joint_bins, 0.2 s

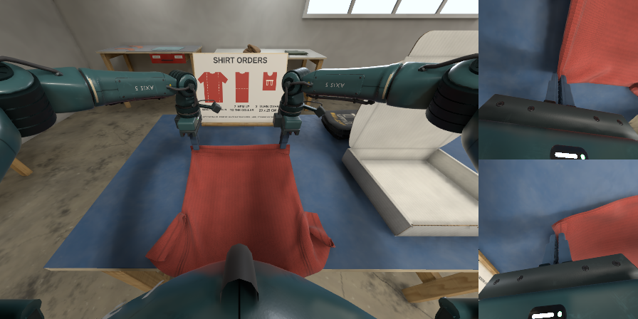R joints 107 22 -117 68 -68 79 -50, 572 -155 86, 0 0 -100, -100 0 0, 4. L joints 106 23 -114 68 -69 80 -49, 570 154 81, -1 0 -100, -100 0 1, 3. Torso joints 291. Base. Head 0 42. Camera 113 0 426, 74 0 -67, 0 -100 0

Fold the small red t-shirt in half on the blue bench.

119 121 128 111 127 127 120 4 120 121 128 111 127 126 119 2 128 128 128 128 128 128
